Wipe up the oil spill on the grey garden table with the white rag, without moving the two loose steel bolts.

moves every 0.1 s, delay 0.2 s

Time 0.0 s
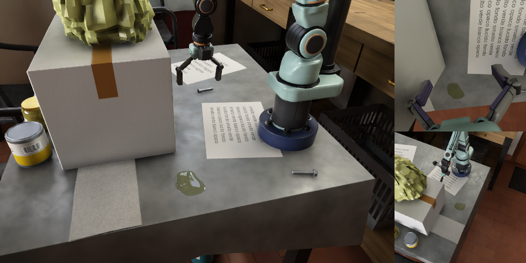C536 R501588426494599509595503530092e552490429

hold
R501500496500498501500
R502499490499496503497
R504497479499491506500
R506496466499486510496
R507495453499480514500
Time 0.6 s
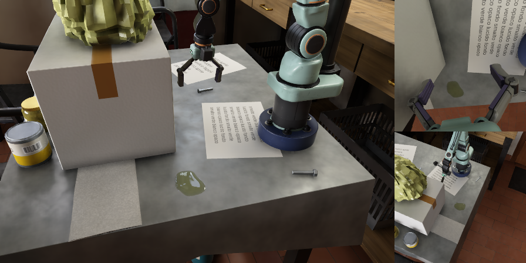C536 R501587424491599508594506533089e553490429

R507495444499477517497
R503496439501475519500
R498499437502474520497
R488504440504474520500
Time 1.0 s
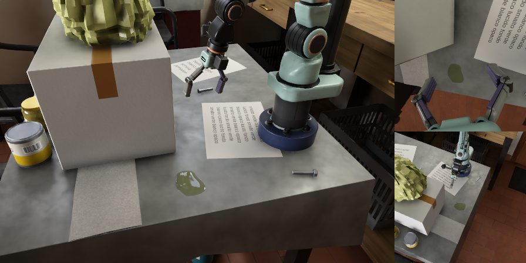C536 R503586406471596503580522556082e559489428

R478510445505475521496
R467516452507477521500
R458520459509478521497
R452524466511478519500e454530458
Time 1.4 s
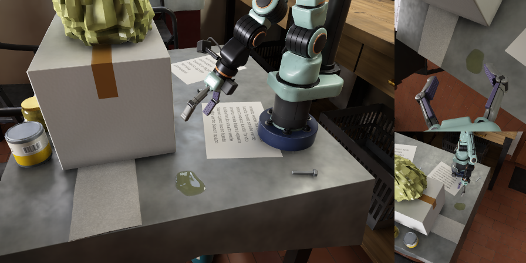C536 R498588384448585495550535579075e553491420

R449528472513479517497e455535463
R449533479514480513500
R450538485516481509497
R454542492517482506500
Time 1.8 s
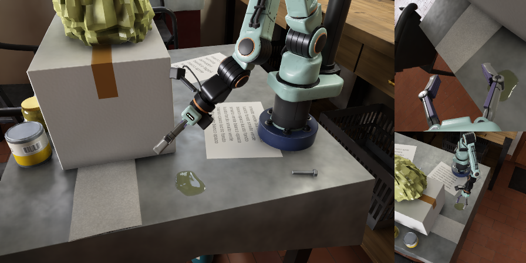C536 R481597371432572489518531594069e537501404

R459544497517483504500
R465544502515485503500
R470542505512488502500
R476537506508492502500e478533495
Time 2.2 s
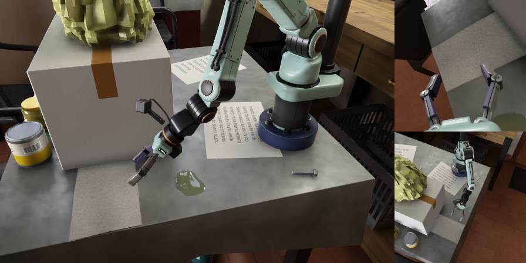C536 R466610368429570488496513599066e523516395

R480530505505496501500
R485522504
R490515503501499500500
R495509502
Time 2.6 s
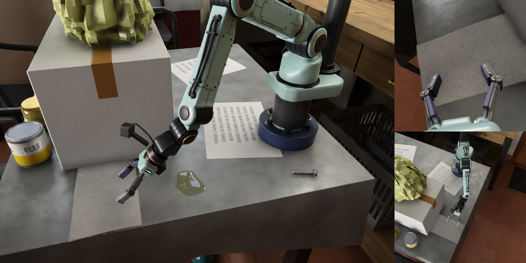C536 R456625369429569488484500599066e515529392

R498504501
hold
hold
R500501500
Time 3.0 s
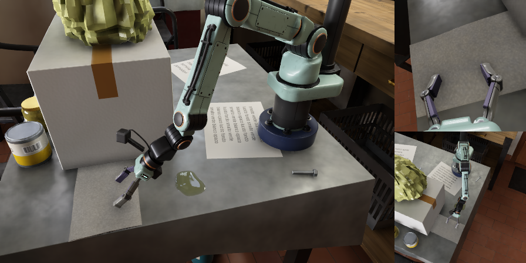C536 R454628370429569488484500599066e513533392

R500505500
R500509500
R500510500
R500509500
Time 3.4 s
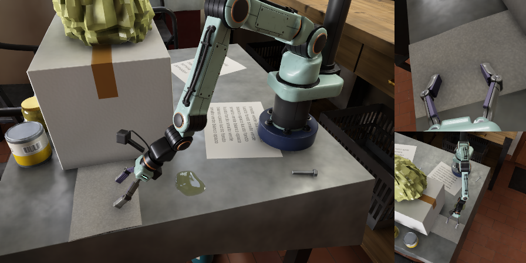C536 R454629370429570488484500599066e513533392

R500506500
R501506501501500499490
R501505503501500499490
R500504505501500499490
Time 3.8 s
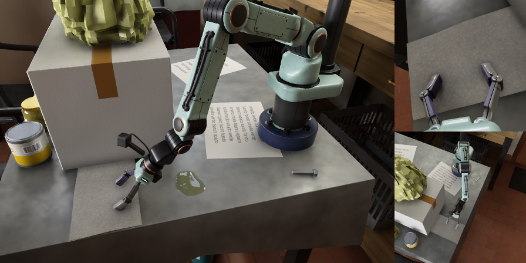C536 R454631369429569488484501599067e513535391

R500505509501500499490
R499504512501501499490
R498504514502501499490
R498504514502500499490
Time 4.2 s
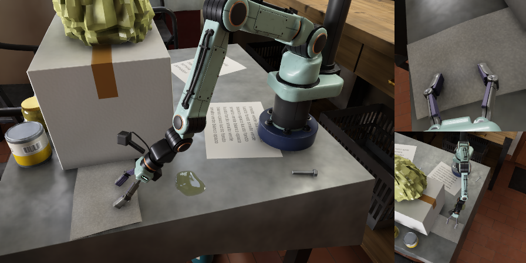C536 R454631371429569487483501599059e512535392

R498504514
R499504514
R500504511502501499490
R500505507502501499490
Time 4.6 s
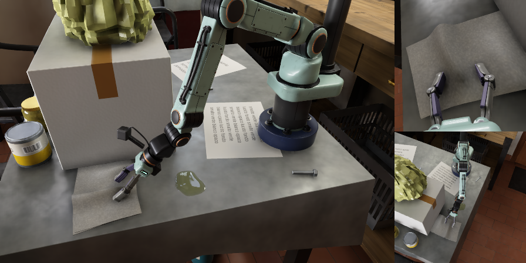C536 R453630375429569487483501599050e512534393

R500505504502501499490
R500506503502500499490
R501506503502500499490
R501506503502500499490
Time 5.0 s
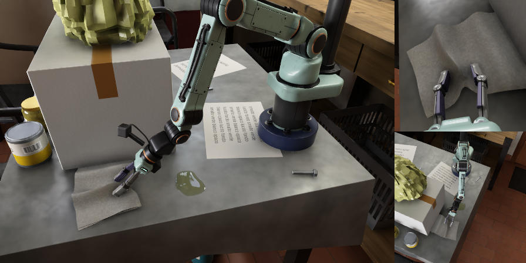C536 R453630376429569487484501599034e511533394

R501507503502501499490
R501507503502501499490
R501507503502500498490
R501507503502500498492
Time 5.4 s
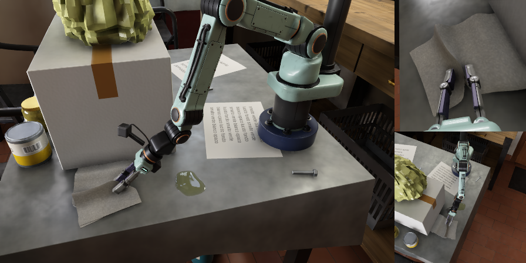C536 R453630376428568487484501599017e511533394

R501507503501500498495
hold
R501507502
hold
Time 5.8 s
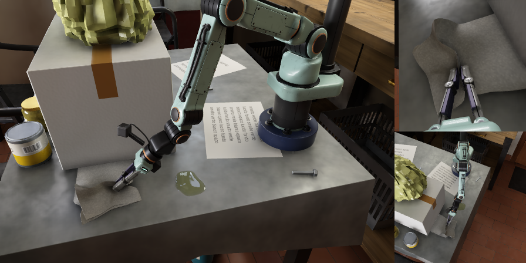C536 R453630377428569487483501599005e511533394

hold
R501507502501501499490
hold
R500507499
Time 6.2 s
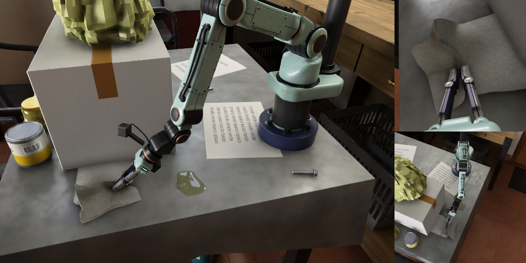C536 R453630377428569487483501599005e511533394

R497506496502500498500
R493505488
R489504480
R486502472
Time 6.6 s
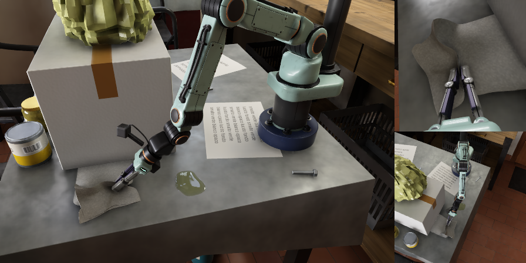C536 R452630376428569489484500599005e512533394

R485500464
R484498460499499500500
R485496459499498501500e501517489
R486492459499498502500e503516489
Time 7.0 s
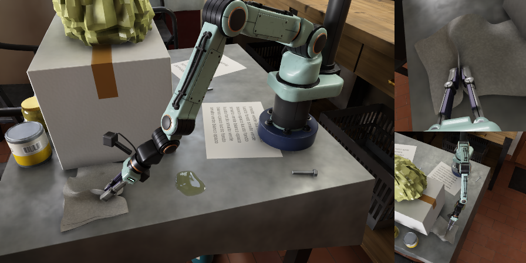C536 R446629367429570491486498599007e512537391

R490488455498498502500e505514488
R498482457498497501500
R506474462498496501500
R518465472498495500500
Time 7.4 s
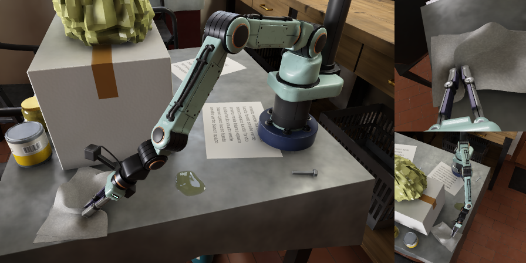C536 R441627354427568492487497599007e513543386

R528460484498495499500
R539462498498494498500
R544471515499495497500e518450517
R548485525500496497500e516457518
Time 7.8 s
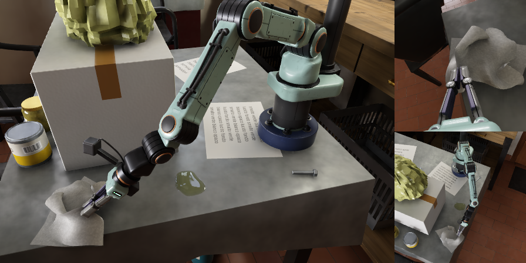C536 R448614346428568488482498598002e518536384

R550497529501497497500e514467516
R551509530501497496500
R549517531501497495500
R545523529502497494500
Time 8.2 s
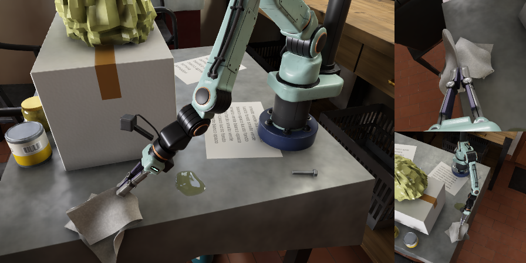C536 R465610355431571485478499597002e525520390

R541525526503497492500
R534526522503498491500
R528526518502498491500
R523525515502499493500
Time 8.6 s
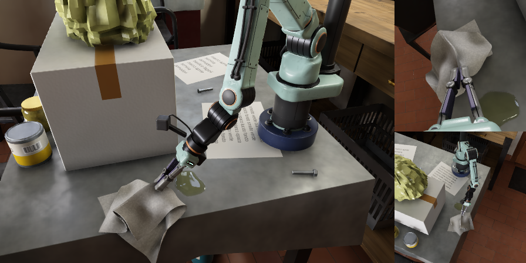C536 R482618366438576484474499596002e527517391

R519522512
R514517509501500498500
R509512506
R505507503
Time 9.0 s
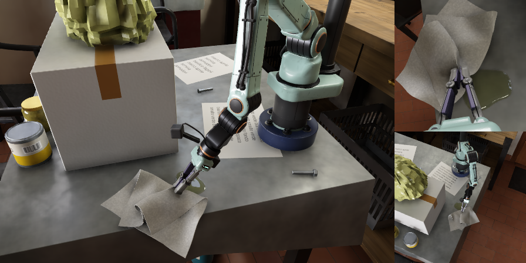C536 R490627371444581485473499596002e526520389

hold
hold
hold
hold
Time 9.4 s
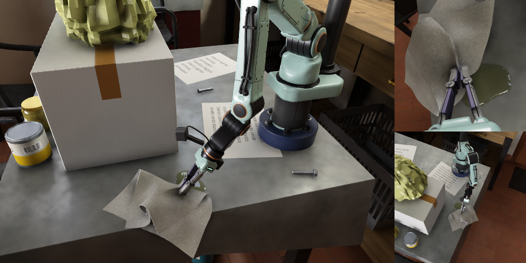C536 R492628372444581485473499596002e525522387

hold
hold
R501503500500500498500
R503504499501500496500
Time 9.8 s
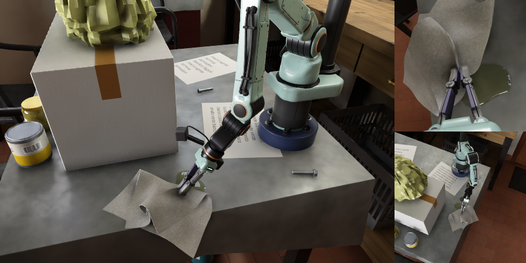C536 R492628372444581485473499596002e525522387

R509505496502500494500
R522504493502499494500
R534504495501499495500
R539503506
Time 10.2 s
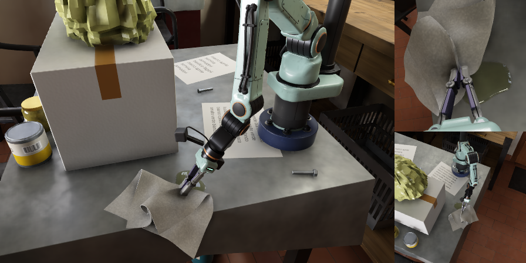C536 R493629371447583486473498596002e525521388

R535502521
R523502535
R509502543
R492502545
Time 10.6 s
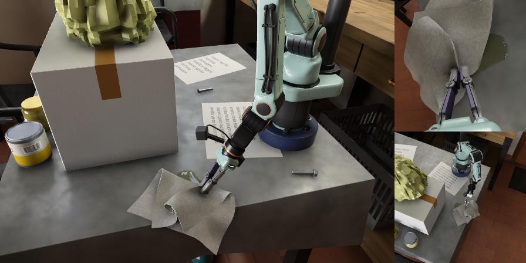C536 R506629375449585486472499596002e531520385

R479502539
R466502528501501499500
R460502511
R460501491
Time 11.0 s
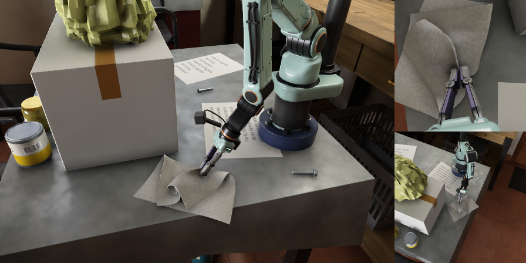C536 R503629389450585486472499596002e525519390

R468501475
R482501462
R498501457
R514501457
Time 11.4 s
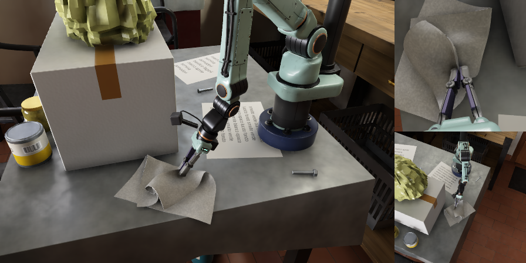C536 R490629386450586487473499596002e520518397

R527501466
R536501482
R538501500
R531502519
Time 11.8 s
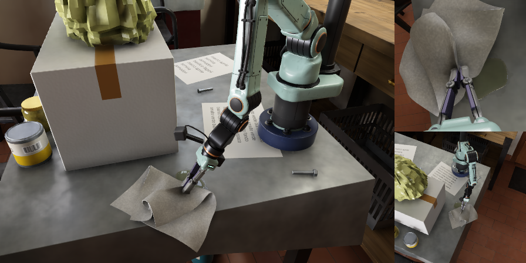C536 R495629372450585487473499596002e525520389

R519502532
R504502539
R489502537
R476502528
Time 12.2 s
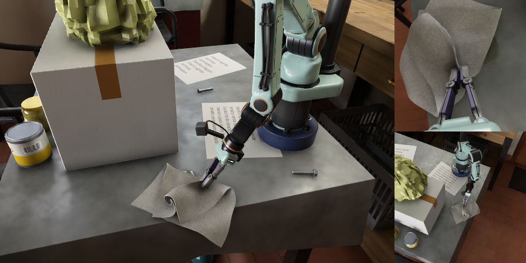C536 R505629379450585486472499596002e530519386

R469501514
R468501495
R476501479
R490501469
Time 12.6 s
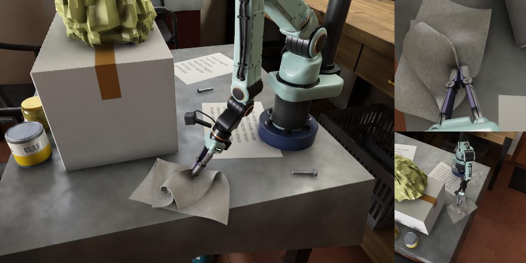C536 R497629388450586487472499596002e523518393

R506501468
R520501477
R525501491
R522501509
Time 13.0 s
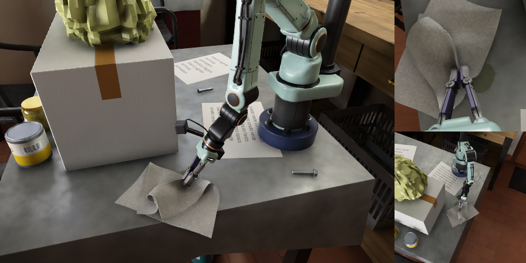C536 R495629378450585487473499596002e524519391

R513502520
R503502522
R497502518
hold
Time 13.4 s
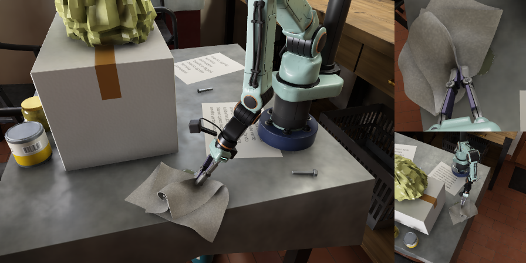C536 R502629381450585486472499596002e528519388

R498501505
hold
hold
hold
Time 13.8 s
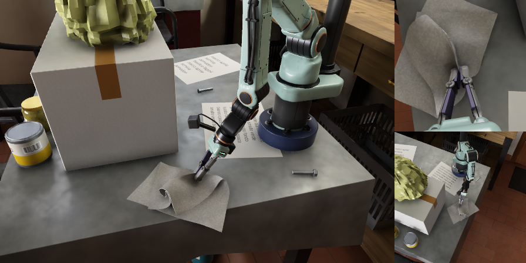C536 R501629384450585486472499596002e526519390

hold
R499496501
R497489500500501501500
R493477499500502503500
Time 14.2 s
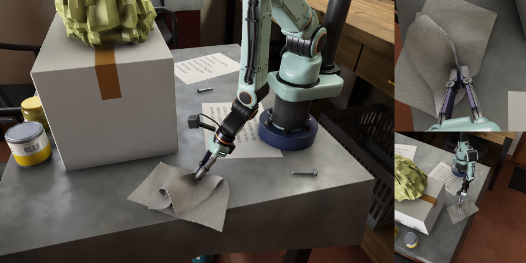C536 R501629384450585486472499596002e526519390

R489466497500504504500
R482458495500505504500
R475455493499505505500
R466456491499505505500
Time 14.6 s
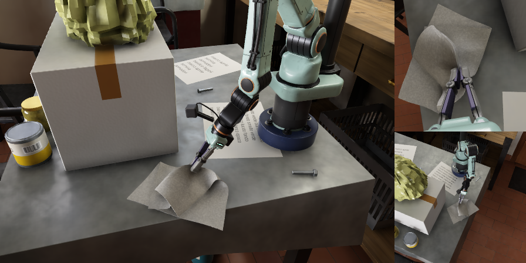C536 R498619384447584488475498597002e530512393

R460461490499505506500
R455469488499506506500
R451478487499505506500
R449490487499505506500e482513496
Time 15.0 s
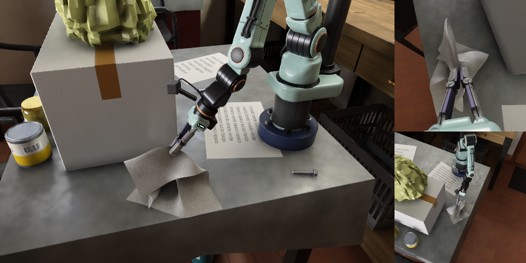C536 R485604380441580491482498598002e536503402

R448502487499505506500
R451516488499505506500
R453527488499505506500
R456535488498505506500
